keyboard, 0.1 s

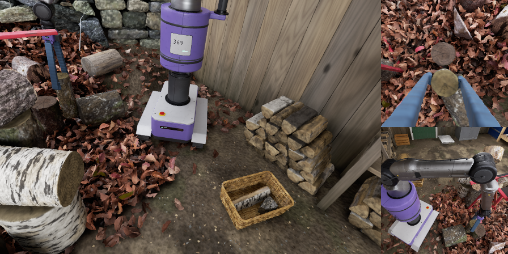R -746 709 1207, -6 100 0, -4 0 100, 107. Camera 1100, 8 63 77, 99 -12 0

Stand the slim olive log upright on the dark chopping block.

> r26 x9
